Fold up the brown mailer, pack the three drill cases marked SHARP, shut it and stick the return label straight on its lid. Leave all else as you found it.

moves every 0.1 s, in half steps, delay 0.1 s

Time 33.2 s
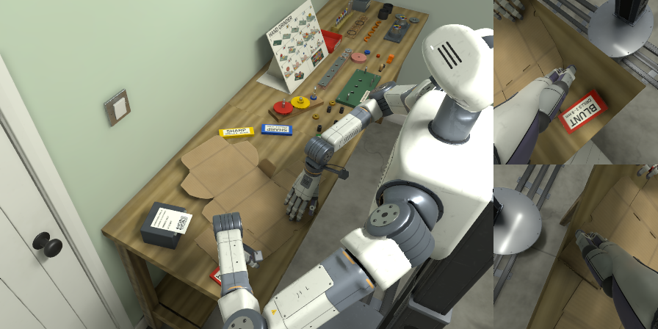C547 R563774470530589535440546434031t555604574i527643596m504657598r482644598l460623585e621705522 L492767391465586463442449436030t555396574i527356596m504347602r482355598l460379588e506694319

R512542513m500494507 Ll500501500
Ri500499501m501491512r500499501
Ri500499502m501489515
Ri500499502m501488516 Ll499496495
Rm501487516
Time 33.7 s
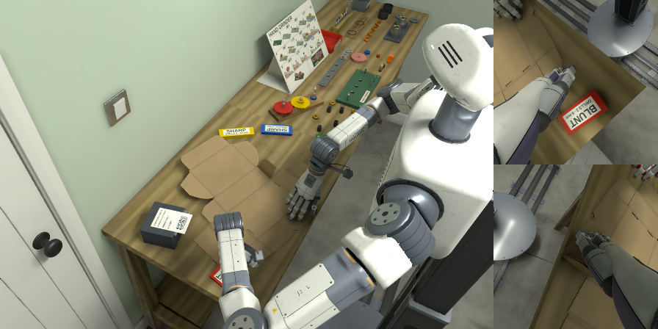C547 R564777471524592530438539432033t555604574i527643597m504660592r482645597l460623585e628704524 L493767392465586462442448437030t555396574i527356596m504347602r482355598l461382591e506694319

Rm501487516r500499501
Rm501486517 L492504503
Rm501485518
Rm501484519
Ri500500499m502483519
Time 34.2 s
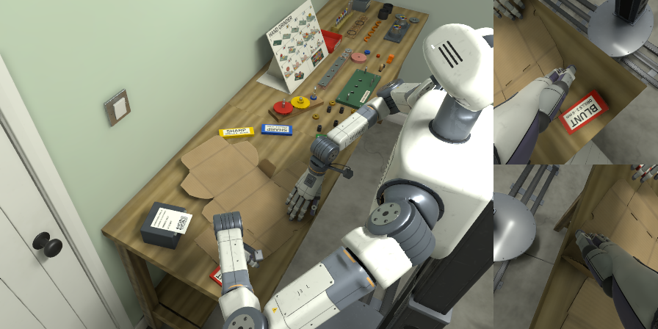C547 R564777471524592530438538432033t555604574i527643598m504660594r482644598l460623585e628704524 L492767392465586462442448437030t555396574i527356596m504347602r482355598l460380588e506694320

hold
Ri500501499m502485518
Rm502484518r500501500 L489504501499502499500
Rm501483519 L477510501499508499500
Rm501481520 L475518501499510499500
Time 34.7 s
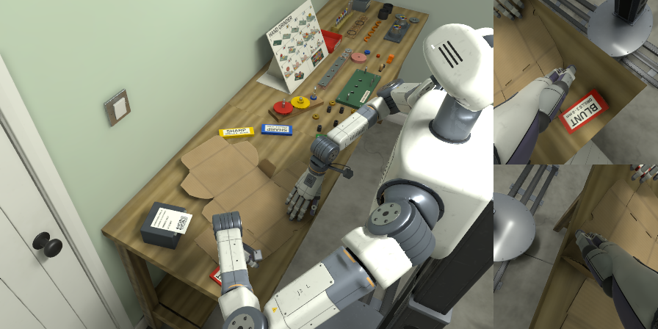C547 R564777471524593529438538432033t555604574i527644597m504659595r482645597l460623585e628703524 L491767392465586462442448437030t555396574i527356596m504347602r482355598l460379588e506694320

Rm501480521 L482528502
Rm501479521 L498526506
Rm501479521 L511516515
Rm501478521 L509516514509500490500
Rm502477521 L500534503525500472500
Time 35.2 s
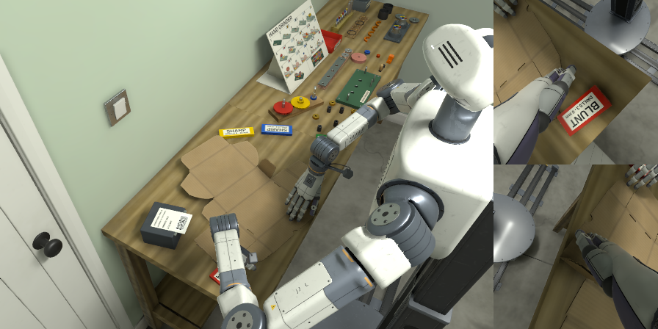C547 R563776470523593529437537431032t555604574i527644597m504657597r482645598l460623585e628704524 L490772394464586464439449440029t555396574i527356596m504348604r482355598l460379588e505696322

Rm502476522 L491552492539500460500
Rm502475522 L491558495544500456500m500496496
Rm502475522 L496562499544500456500m501493492
Rm502474522 L502562507543500455500m501492491
L508548512533500465500m500491489
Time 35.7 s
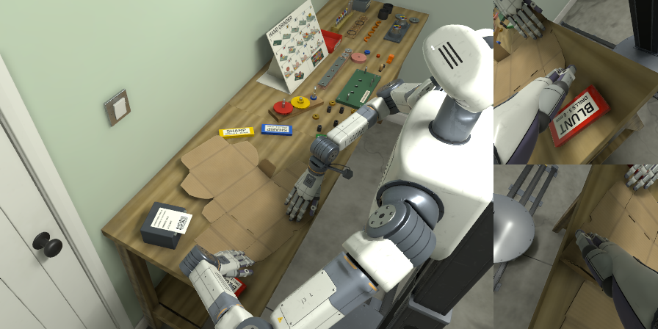C547 R563776470523593529437537431031t555604574i527644597m504655599r482645598l460623585e628704524 L490782393493600493430491430027t555396574i527356596m504353609r482355598l460379588e510700318

Rm502474522 L512520516m500491490
L518490522m499490489
Rm501474522 L526466528495502503500m499487486
L532452536491502508500m499484482e489474485
Rm501474521 L536446543487502512500m499484484e485470487
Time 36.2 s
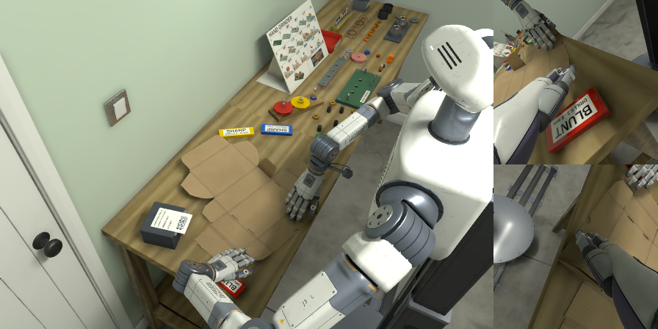C547 R563776470523593529437536431030t555604574i527644597m505653602r482645598l460623585e628703524 L492783395508599507430511429024t555396574i527356596m505359614r482355598l460379588e513704320

Rm500475519 L547448553483502517500m498482482e483474495
L556454561478502518500m498476474
Rm499481515 L565466569474504520500m497472469l500501500
L571480574472504523500m497466463
Rm499486510 L575498575469504526500m496463459
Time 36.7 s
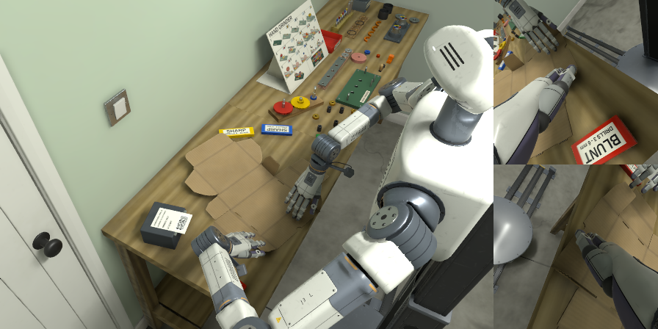C547 R563774470521594528436535431024t555604574i527644597m506642612r482645598l460623585e629702524 L498770402495600496430493428018t555396574i527356596m506371622r482355598l460379588e508697318

Rm499495504 L574514574465504528500m496452451l499496495
Rm499497503 L562518566470504524500m498435440
Rm498498502 L548518554481504515500m499422436
Rm497497502 L516520525489500512500m502495493
Rm496495505 L503524508496500504500m502508515
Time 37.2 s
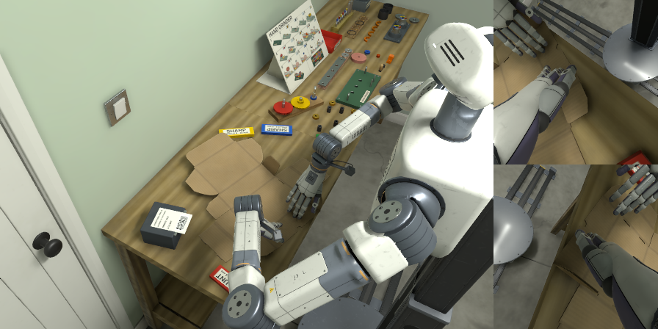C547 R564775472521594527437534431027t555604574i527644597m507647608r482645598l460623585e629702525 L513771416473593473434462435037t556396574i527356596m502333579r482355598l460380589e505702334

Rm496492508 L488504492m502509516
Rm497493507 L470462476m501507510
L452436460m500504506
Rm498493507 L436442446m500504505
R499518499m498491509 L425462452496498504500
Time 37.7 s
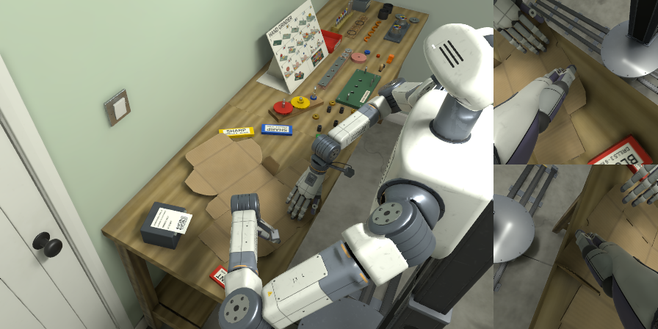C547 R564776471522593528437536431030t555604574i527644597m504653602r482645598l460623585e629703524 L507764410472592473435461435031t555396574i527356596m504344600r482355598l460380588e504699332

R485488487 L415478478494496513500
R471468490m500491509 L410486514491494525500
R461458511513502482500m501492507 L409486542488494535500
R448466537509506490500m501500500 L414486560485494541500e473490581
R435484555505508494500m502506494 L419486567485492543500
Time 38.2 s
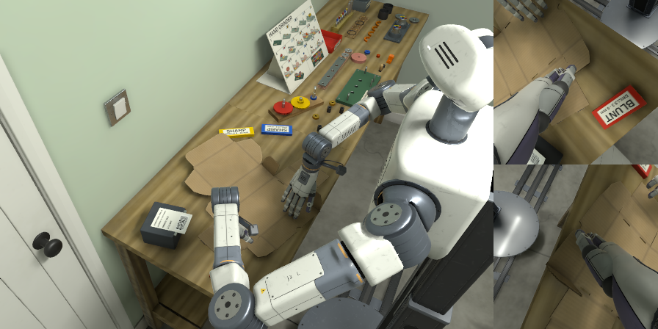C547 R558769471531589534440546434025t555604574i527644597m503643612r482645598l460623585e621704523 L485758410457583465446445436030t555396574i527356596m504347602r482355598l460379588e500694332

R430506558m502509492 L419494567488494538500l500498497
R432524555501504499500m501507492 L412508569490496526500
R457544545501504499500 L405520571491498516500
R492564536 L402524574494500510500
R516564525m499501499 L427520558495502506500
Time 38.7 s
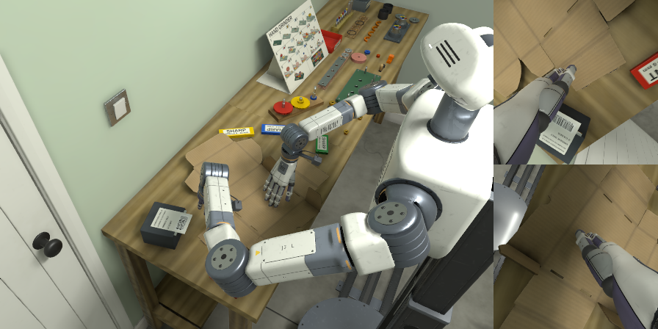C547 R545772483534588534438548438029t555604574i527644597m505652604r482645598l460623585e612704522 L464758425441567456464429440030t555396574i527356596m504347602r482355598l461380588e496692356

R522558517m495501498 L462512533
Rm494499502
Rm493496506r500497503
Rm492495507 L489508498500500500500
Rm490493509r500497502
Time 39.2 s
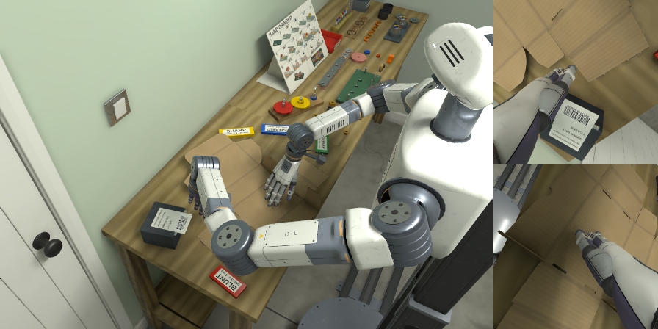C547 R545777486526592528435539435034t555604574i527644596m511660592r483645597l460623585e618703523 L455759433439565454466426442030t555396574i527356596m504347602r482355598l461380588e497692368

Rm490492510r500499500
Rm490491511r500500499 L496508504504500496500
Ri500499501m490490511r500499500 L490518502515502486500
Rm489490511 L486530501524502476500
R507530504516502479500m488490511r500500501 L487534499528502471500
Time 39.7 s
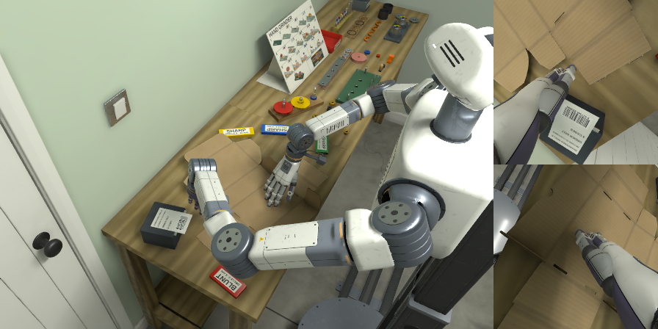C547 R545777486526592528435538434033t555604574i526644597m508660593r482644597l460623585e618704523 L455761433442571459461432438030t555396574i527356596m504347602r482355598l461379588e497693367

Rm488490511r501499502 L490538502524502476500
Rm488490510r501500501 L492548503
Rm488490510 L498550509504500496500
L507534517
Rm489486515r501500500 L512510519
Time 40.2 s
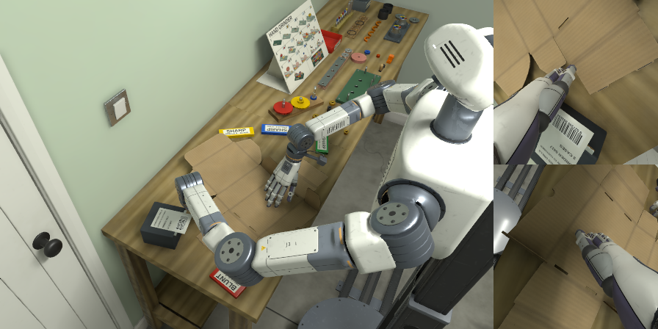C547 R546777485526592528435538434033t555604574i526644596m505660592r482645597l460623585e618704523 L455771434452582470453447430030t555396574i527356596m504347602r482355598l461379588e500697364

Ri501499501m489484517 L514488515
Rm489482518 L513478512e490488494
Rm489484518r501500500e465508491 L518466516500502497500m501497497
Rm489480520 L525462523501502493500m501494493
Rm489483519 L536462535499504489500i501497496m501492491
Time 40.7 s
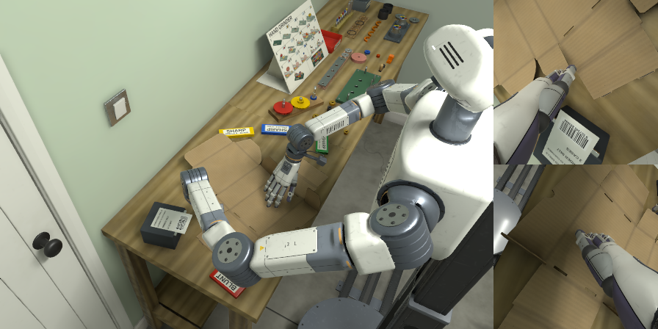C547 R545777485525592529436538434032t555604574i527643597m505659593r482645597l460623585e618703523 L459766436452582469453446430025t555396574i526360600m503353609r482355598l461379588e499696364

Rm489482519r500500501 L544468547499506486500m502490489
Rm490479521 L549482557501508484500i502495495m503488487
Ri500501499m491480520r499500500 L550506561499510483500i504494494m504487485
Rm492480520r500500499 L547532561493510483500i505495495m505487485
Rm492479521 L531544555492510485500i505501501m503494491
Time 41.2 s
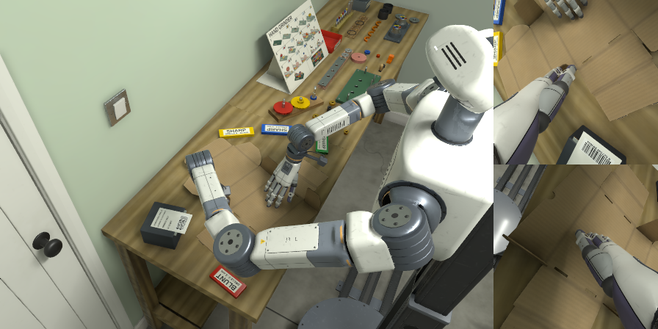C547 R546776484525593528436538434032t555604574i527643597m502658595r482645598l460623585e617703524 L468758445461588474445454430031t555396574i524353592m504347602r482355598l461379588e498694369

Rm492479522 L523548550495510485500i501502502
Rm492478523 L516550539498508485500i499503503m501498497
Rm492477523r500500501 L513550530498506487500m500498496
L508544524i499501500
Rm493475523 L504536517500502497500i499501500m499500499l500501500
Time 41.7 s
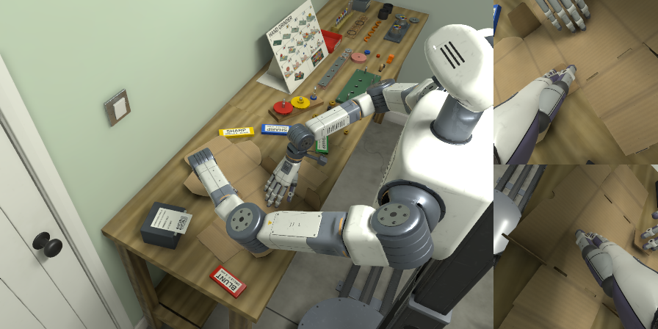C547 R545776485525593528436537433032t555604574i527644596m503658596r483646597l460623585e618703524 L476770456471592473435460436031t555396574i527359600m507341595r482355598l461379588e505697385

L510520519496500502500i500497496m498500500
Rm493474524 L529494534489500509500m498501501
L540466527487500512500m499502502l499496495
Rm493474523 L523446477495500506500m499504505e464490438
Rm493473523 L498440421503500497500m500503505
